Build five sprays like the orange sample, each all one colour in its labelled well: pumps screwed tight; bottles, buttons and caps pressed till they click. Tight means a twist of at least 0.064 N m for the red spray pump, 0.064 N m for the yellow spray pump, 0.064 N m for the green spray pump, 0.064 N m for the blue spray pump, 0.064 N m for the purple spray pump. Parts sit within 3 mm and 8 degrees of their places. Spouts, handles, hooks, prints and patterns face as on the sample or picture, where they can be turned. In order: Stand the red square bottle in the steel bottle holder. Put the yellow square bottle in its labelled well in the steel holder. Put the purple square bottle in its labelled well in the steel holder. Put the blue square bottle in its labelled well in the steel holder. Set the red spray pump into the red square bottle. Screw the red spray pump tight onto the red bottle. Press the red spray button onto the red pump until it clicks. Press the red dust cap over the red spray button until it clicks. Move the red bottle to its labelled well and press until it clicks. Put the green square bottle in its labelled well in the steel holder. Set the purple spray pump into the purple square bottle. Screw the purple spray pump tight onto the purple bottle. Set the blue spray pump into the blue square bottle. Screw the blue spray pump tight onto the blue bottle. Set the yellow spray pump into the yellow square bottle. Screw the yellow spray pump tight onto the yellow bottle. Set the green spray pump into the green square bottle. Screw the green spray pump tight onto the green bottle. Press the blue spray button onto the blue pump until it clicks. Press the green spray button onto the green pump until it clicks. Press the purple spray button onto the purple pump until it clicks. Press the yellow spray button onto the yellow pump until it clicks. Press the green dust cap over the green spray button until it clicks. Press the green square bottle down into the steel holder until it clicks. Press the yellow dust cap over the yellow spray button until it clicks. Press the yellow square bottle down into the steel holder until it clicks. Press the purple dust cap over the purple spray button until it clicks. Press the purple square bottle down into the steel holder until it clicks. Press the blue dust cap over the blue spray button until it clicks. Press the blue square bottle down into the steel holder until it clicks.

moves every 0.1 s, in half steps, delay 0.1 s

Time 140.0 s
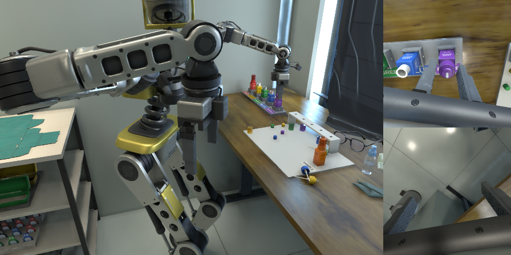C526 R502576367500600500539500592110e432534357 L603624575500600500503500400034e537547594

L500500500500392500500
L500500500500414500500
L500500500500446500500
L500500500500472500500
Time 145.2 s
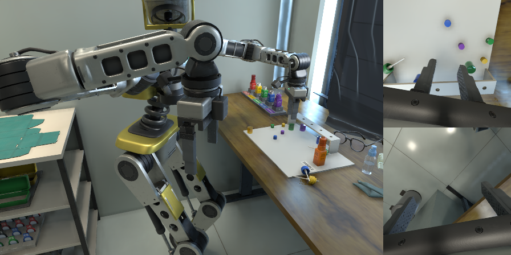C526 R502576367500600500539500592110e432534357 L596619502500600500503500600037e565567567

L486510377500508500500
L486510379500508500500
L486510377498508500500
L486510377498506500500
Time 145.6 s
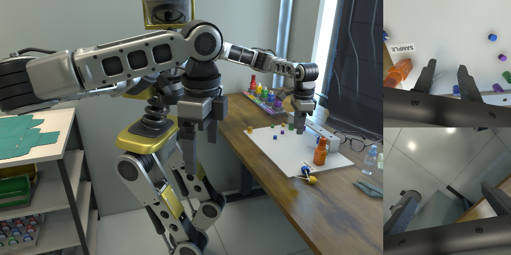C526 R502576367500600500539500592110e432534357 L593622476500600501508499600037e574573544

L486510385498506500500
L487508398500506500500
L491506420500506498500
L494504442498504498500
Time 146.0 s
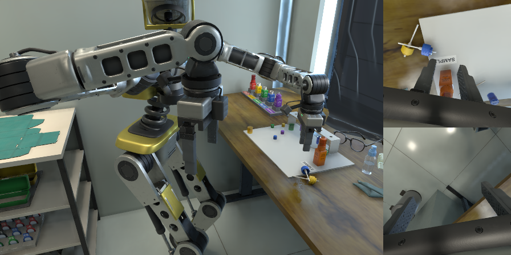C526 R502576367500600500539500592110e432534357 L590624451499600501512499599037e576574521

L497502468
L498500488
hold
hold
